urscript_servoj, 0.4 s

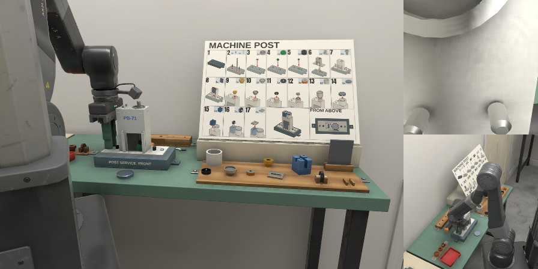R joints 22 21 119 0 40 -80, 315 -172 51, 0 0 -100, -85 53 0, 14. Torso joints 384. Camera -490 -96 303, 88 -39 -28, -40 -91 -1
servoj([0.3813, 0.3679, 2.0794, 0.0024, 0.6922, -1.3956])
rq_move(224)
set_torso([0.384])

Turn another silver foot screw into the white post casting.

servoj([0.3193, 0.3556, 2.0988, -0.0042, 0.6855, -1.3299])
rq_move(225)
